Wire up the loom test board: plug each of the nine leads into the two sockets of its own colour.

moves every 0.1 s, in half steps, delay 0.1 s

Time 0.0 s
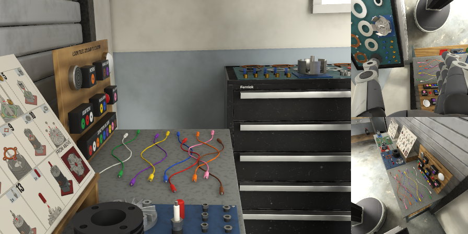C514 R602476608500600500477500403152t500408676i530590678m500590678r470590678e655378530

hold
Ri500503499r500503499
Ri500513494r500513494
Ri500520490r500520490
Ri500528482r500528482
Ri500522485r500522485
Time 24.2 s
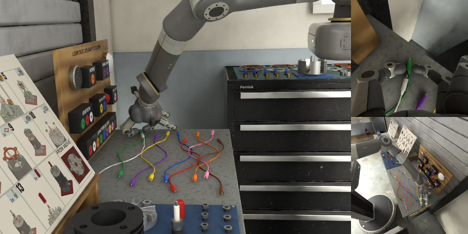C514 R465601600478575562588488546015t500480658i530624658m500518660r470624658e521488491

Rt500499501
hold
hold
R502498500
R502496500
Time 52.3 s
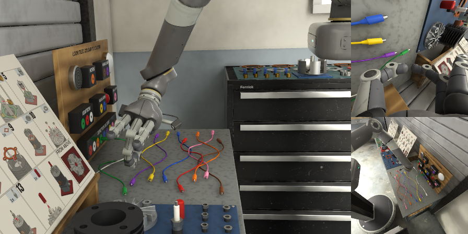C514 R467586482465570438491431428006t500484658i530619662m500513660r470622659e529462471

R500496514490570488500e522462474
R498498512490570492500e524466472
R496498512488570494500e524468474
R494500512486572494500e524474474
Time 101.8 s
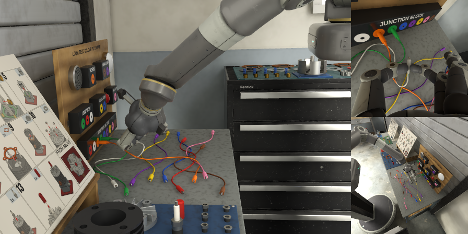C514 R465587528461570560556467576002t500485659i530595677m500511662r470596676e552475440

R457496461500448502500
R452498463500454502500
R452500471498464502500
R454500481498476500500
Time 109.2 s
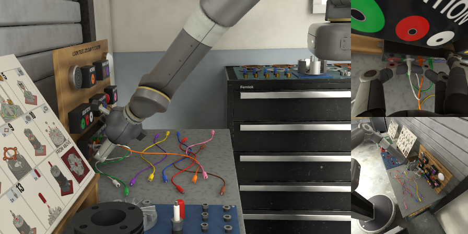C514 R443589520439564546521457588003t500485657i530595676m500512659r470595676e544477447

hold
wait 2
Rt500513492m500478486
Rt500502499m500495498
Rt500499500m500500501
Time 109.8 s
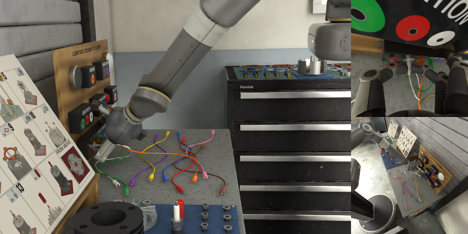C514 R443589520439564546521457588004t500485657i530595676m500512659r470595676e544477447

Rt500498500m500501500
R500500500t500497499m500502499
Rt500497499m500502499
hold
Rt500499500
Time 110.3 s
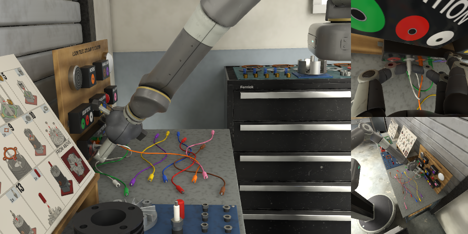C514 R443589520439564546521457588011t500481656i530595676m500515659r470595676e544477447

hold
R500498502
hold
Rt500500501i500511494m500502501r500511494
R504496500i500517491r500519489
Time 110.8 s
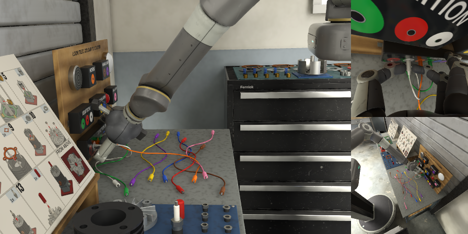C514 R443589520439564546521457588012t500480656i530596675m500516659r470597675e544477447

R506492498i500517491r500520488
R512486492i500515490r500518488
R520474488t500500501i500512491r500510493
R528470486496500500500t500496500i500511491m500504500r500507495
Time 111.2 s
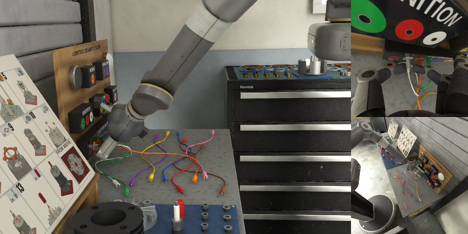C514 R446586518439564546521457588014t500480657i530616664m500517660r470619661e546473445

R536472486490500500500t500496500i500508494r500504496
R542476487482496500500t500497500i500505496r500503497
R552482483478492498500
R556484483472490498500i500501499r500505496e469384600
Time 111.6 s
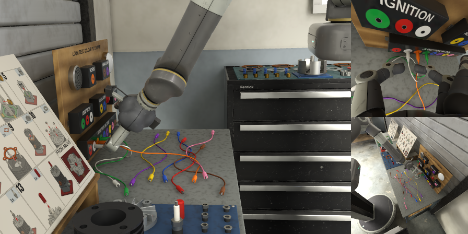C514 R455581515438569537519467593020t500477657i530624658m500521660r470620661e543452454

R554486483464488500500r500505496e464396622
R548488485458488501500e464414632
R540492489458490501500r500503497
R532494490464494502500
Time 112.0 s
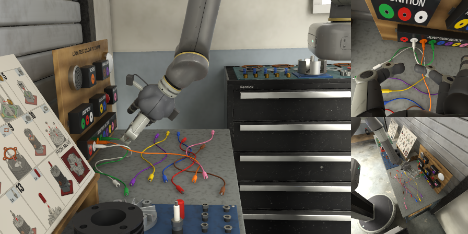C514 R466578511435575512512494599021t500477657i530624657m500521660r470624658e537434480

R524496492470496502500
R520496492476496500500
R516498494486496500500
R512498496494498500500
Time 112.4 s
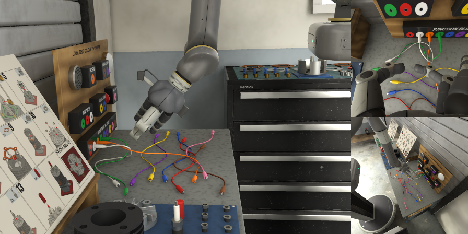C514 R471577508434575498509511599021t500477658i530624657m500521660r470625657e535429495

hold
hold
hold
hold
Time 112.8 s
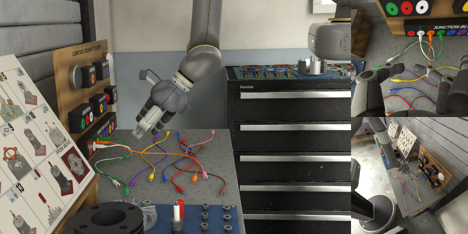C514 R472577508434575497509512599021t500477658i530624657m500521660r470625657e535429496

hold
Re500500512
Re498496530
R502500502e495496540
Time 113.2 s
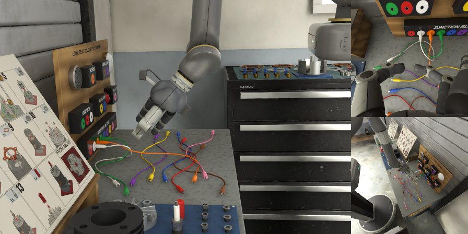C514 R471577508434575497509512599021t500477658i530624657m500521660r470625657e535429499

Re495496544
Re495498544
Re498498538
hold
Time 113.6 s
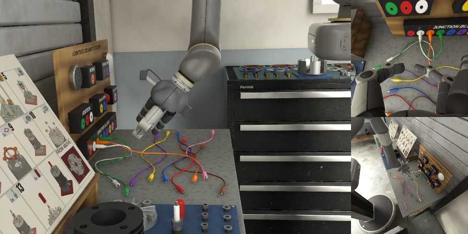C514 R472577508434575497509512599021t500477658i530624657m500521660r470625657e534428507

hold
hold
hold
hold
R504502496500498500500
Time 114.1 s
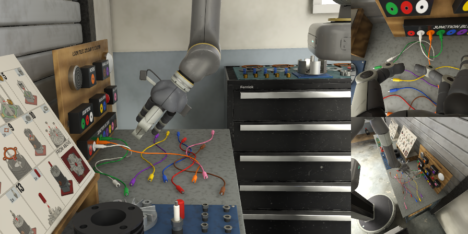C514 R472577508434575497509512599021t500477658i530624657m500521660r470625657e534428508

R510504490502496500500
R512504488512482500500
R510502490522466502500
R512504490530452502500
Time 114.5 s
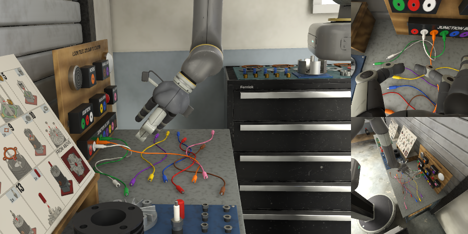C514 R474578506434575494495503600021t500477658i530624657m500521660r470625657e534428506

R512504490536440504500
R512504488538432506500e498508474
R512504490540428509500e498510474
R510502490538424510500e496510480
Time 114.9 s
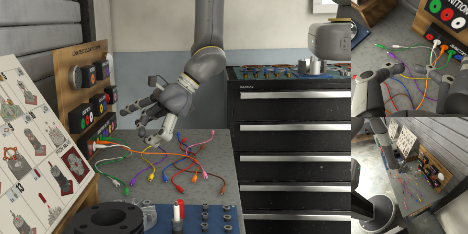C514 R477579503436575483448474581021t500477658i530624657m500521660r470625657e533430500

R510502492536424512500e494512484
R510504494534426514500e492516486
R510504492530426514500e492520488
R508504492526426516500e490520492
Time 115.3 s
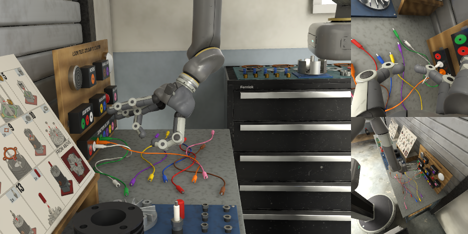C514 R479579501443575467418451530021t500477658i530624657m500521660r470625657e532433497

R508504494524426518500e488526494
R506502494522426518500e488524494
R506502494520426518500
R506504494514426518500
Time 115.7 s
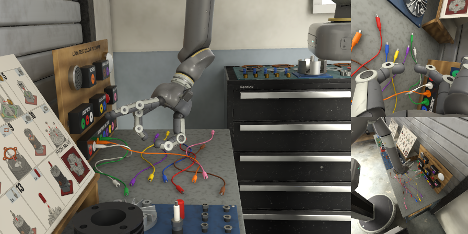C514 R481580499456575451426439473021t500477658i530624657m500521660r470625657e529438495

R506504494512426518500e486534498
R504502494510428520500
R506502490508428522500
R506504492508426526500e488534490
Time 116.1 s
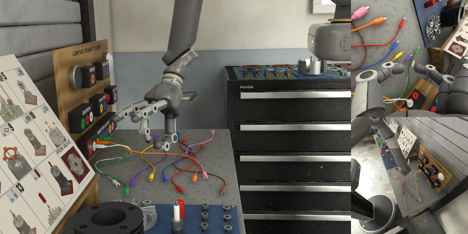C514 R483581497476575438464434434021t500477658i530624657m500521660r470625657e526446495

R504504494508426528500
R504504490506426530500
R506502490502426532500
R506502492500426532500e492534490
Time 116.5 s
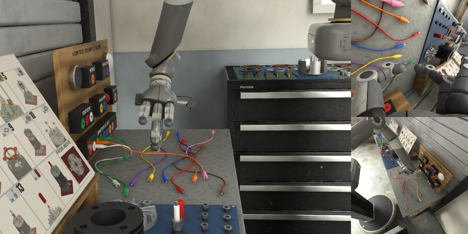C514 R485581495497574433522435427021t500477658i530624657m500521660r470625657e524453493

R506504490498426532500e494534484
R506504488496426534500e496530484
R508502488494426534500
R508502488492426534500
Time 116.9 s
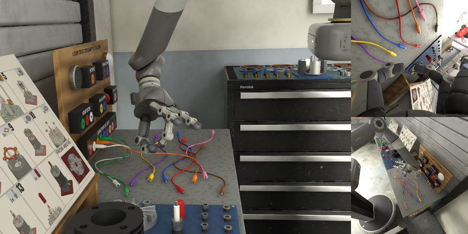C514 R487582493516574435573447457021t500477658i530624657m500521660r470625657e523460489

R508504488490426536500
R510506486486426534500
R510504486486430532500e502524476
R510504488486438530500e504520474
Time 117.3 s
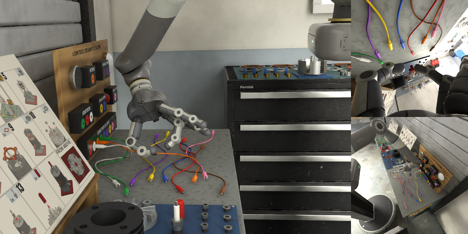C514 R489583490532575442594468511021t500477658i530624657m500521660r470625657e523465485

R508502488486446526500e504516478
R508502490488456520500
R508502492490466514500
R508502490494478508500
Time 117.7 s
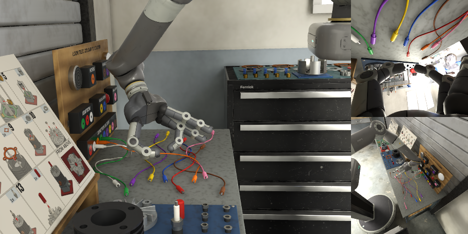C514 R491584488540575447588486546021t500477658i530624657m500521660r470625657e524467481

R506502492498490504500
R504502496
hold
hold
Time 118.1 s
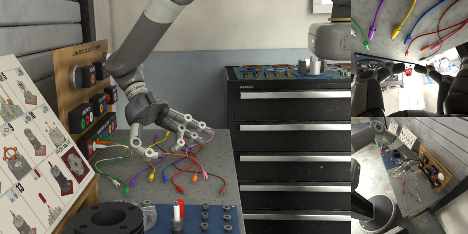C514 R492584487541575448586488550021t500477658i530624657m500521660r470625657e525468480

R498506502502498496500t500498500m500502500
R496514504504494492500
R494530508504488494500
R494542510502484498500
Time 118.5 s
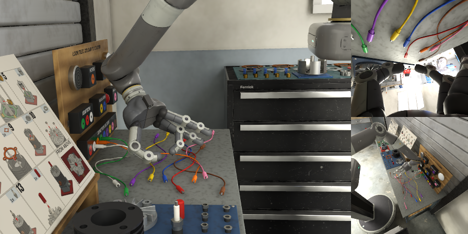C514 R491588488546575452582484554024t500475658i530624657m500523660r470625657e524472481

R494546510500484500500
R494544508500488500500
R498536506500494500500
R500528502
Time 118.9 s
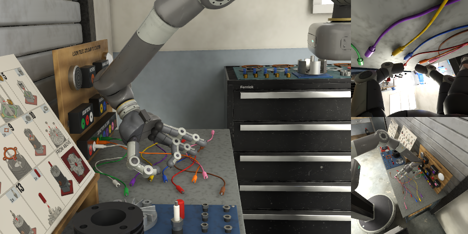C514 R490597490551574457577483562025t500475658i530624657m500523660r470625657e522482485

R498518500
R500512500t500505500m500496500
R500506500t500506500m500495500
R500502500m500495500
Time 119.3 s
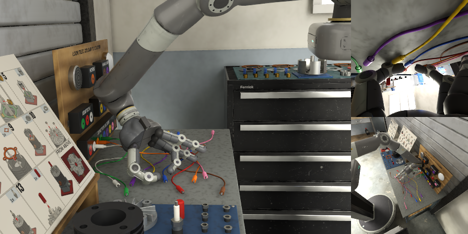C514 R490600490551574457577483562019t500478658i530624657m500520660r470625657e522485486

Rt500504500m500495500
Rm500495500
R500500500t500503500m500495500
Rt500503500m500495500
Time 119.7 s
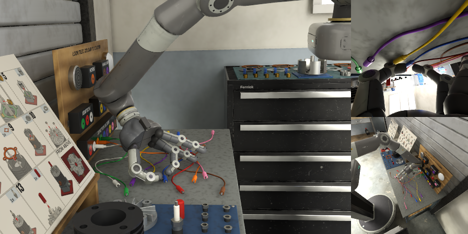C514 R490600490551574457577483562010t500481658i530624657m500515660r470625657e522485486

Rt500504500m500495500
Rt500504500m500495500
R500504500496498504500t500502498m500495497r500499501
R500508502494498508500t500508494i500494505m500485490r500494505
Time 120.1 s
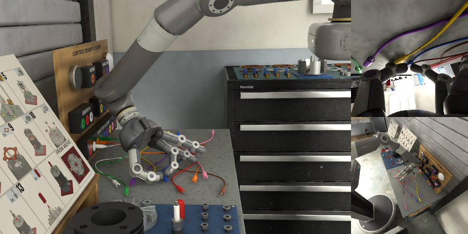C514 R490600490550575456577485562004t500484658i530624657m500512661r470625657e522485486

R502506502t500515490i500493506m500475482r500493506
Rt500519488i500493506m500470478r500493506
Rt500521485i500492506m500468475r500492506
Rt500524483i500492506m500466472r500492506
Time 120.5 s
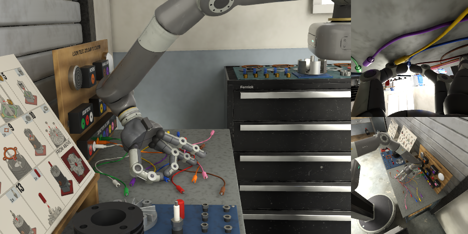C514 R490601490549575456577487563003t500484659i530621660m500510659r470617663e522485485

Ri500492506m500466472r500492506
Rt500525482i500492506m500466473r500492505
R500502496r500492505
R500498496i500492506r500492505
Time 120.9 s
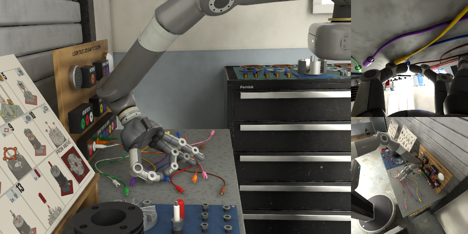C514 R490601491549575456577487562002t500484659i530619662m500509659r470607670e522484485

R500492496t500526481m500465472r500492504
R500486498i500492506r500494503
R500478500i500492505
R500474500t500525481i500492505m500466473r500495502
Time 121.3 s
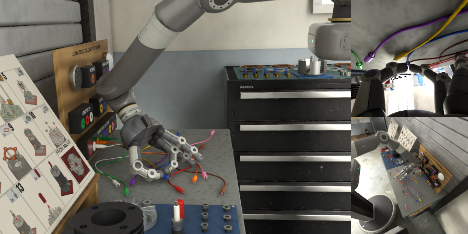C514 R490598490549575455577487563002t500484660i530611668m500509660r470599674e522482484

R500474500t500522484i500492505m500470478r500493503
R500478500t500519487i500492505m500474483r500491504
R500488500t500516489i500492505m500479487r500492503
R500496500t500515490i500491504m500481488r500496501
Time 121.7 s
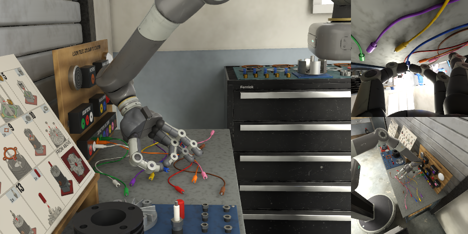C514 R490593490548575455577488562002t500484660i530602673m500509660r470591678e523478483

Ri500493503r500501500
hold
Ri500497501r500504499
R500494502500504500500
R500490502500508500500e502494494
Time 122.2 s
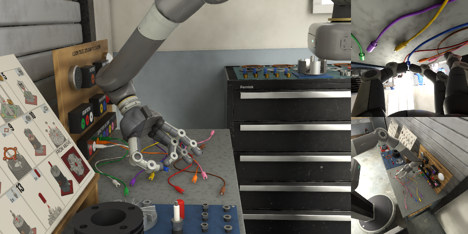C514 R490593490548575455577488562002t500484660i530594676m500509661r470592678e523477484

R500486506500514500500i500501500r500502499e502488496
R502484508500522500500e500476504
R502484516500532498500
R502486524500540498500
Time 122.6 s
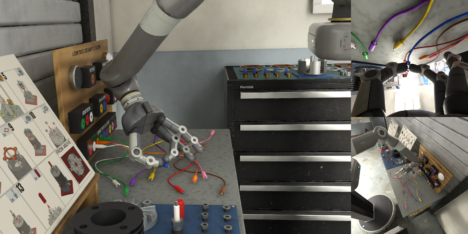C514 R490590491542575449585487551002t500484660i530595676m500509661r470594677e523473484

R500492530500546498500
R500498530500550496500t500517489m500477485
R502504530500552496500t500516489i500499500m500479486r500499500
R502510526500550498500t500518488m500476483
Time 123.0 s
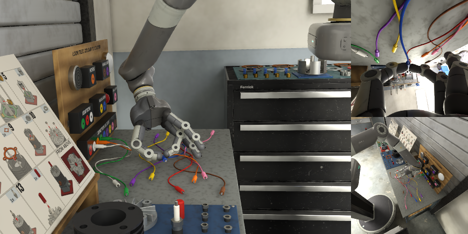C514 R490589497522574437597485517002t500484660i530595676m500509661r470594677e522467490

R502516522500546500500t500520486m500473480r500500499e500488510
R504520516502540502500t500522484i500501500m500470477e500496502
R504526512502534502500t500524482m500467473r500501500e500500500
R502528508500526504500i500500501
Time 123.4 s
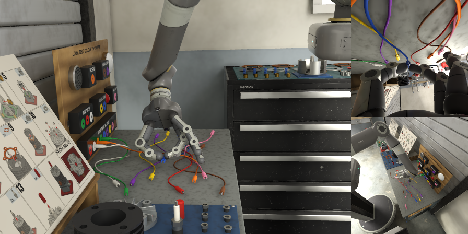C514 R490593501500575434598485483002t500484660i530594676m500509660r470594676e521466492

R502532504500514504500t500521485i500495502m500471478r500496502
R500532502t500518487i500494502m500476483r500492503
R500526500502500502500t500517488i500496501m500477485r500495502
R502526498t500518488i500495502m500476484r500499500
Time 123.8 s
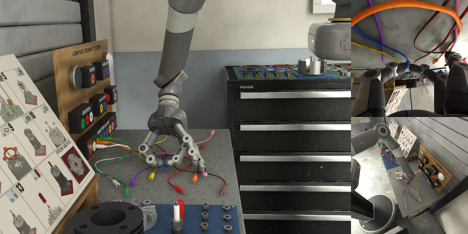C514 R489598503494575434595485474002t500484660i530598675m500509660r470590678e521469494

Rt500513490i500502499m500483488r500511496
Rt500503496i500515491m500498496r500524488
Rt500496498i500515491m500508499r500531481
Rt500495499i500520486m500510500
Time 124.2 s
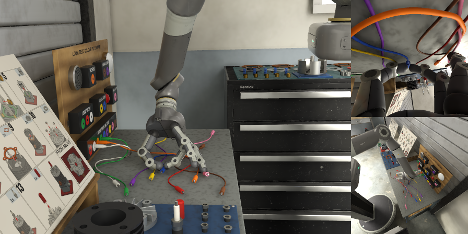C514 R489600503495575434595483474003t500484659i530608669m500510660r470604672e520470494

Rt500494499i500514490m500510501r500514489
Rt500496499i500511491m500505501r500507494
Ri500507494m500501500r500504497
Ri500504496
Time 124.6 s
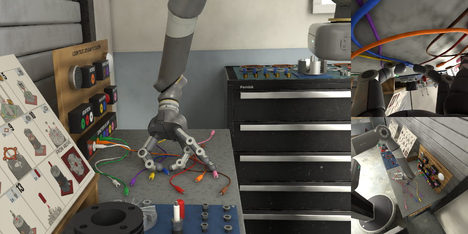C514 R490601502493575434596487474017t500479658i530626655m500519660r470623658e521470493

R500500500i500501499
Ri500497502
Ri500498502
Rt500500501
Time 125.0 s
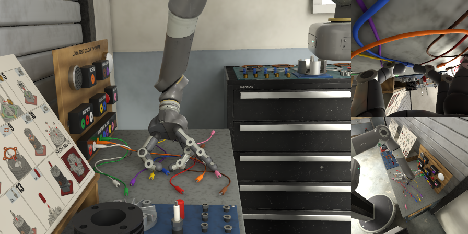C514 R490601502492575434596488474017t500478657i530626656m500519660r470625657e521470493

Ri500501499
R500494500t500501501i500499501
R500486500i500498501
R500472498t500501500
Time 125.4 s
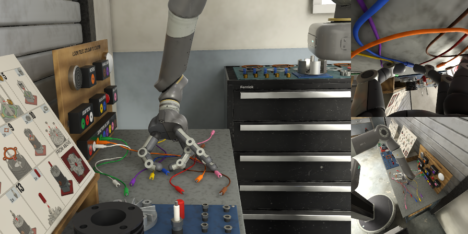C514 R490600502492575434596488474017t500479658i530625657m500519660r470625657e521469493

R500462496i500501499
R498456494i500505496
R498456492i500505496
R496460490e510470484
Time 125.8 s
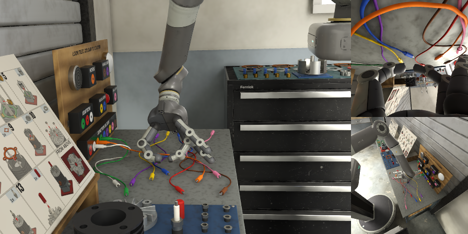C514 R489591501492575435596488474016t500479658i530624658m500519660r470625657e523461491

R496466488
R498476488
R498484494
hold
